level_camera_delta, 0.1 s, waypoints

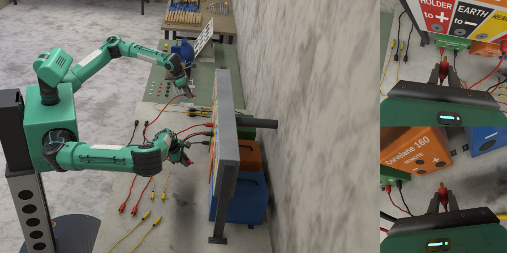R 59 1171 1360, 52 83 21, -8 29 -95, 22. L 63 992 1701, 48 88 -3, -6 0 -100, 22. Base. Camera 1287, 4 58 82, 100 -7 0

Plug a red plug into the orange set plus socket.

R527540507504497500478 L532524523499505499478 B500501500
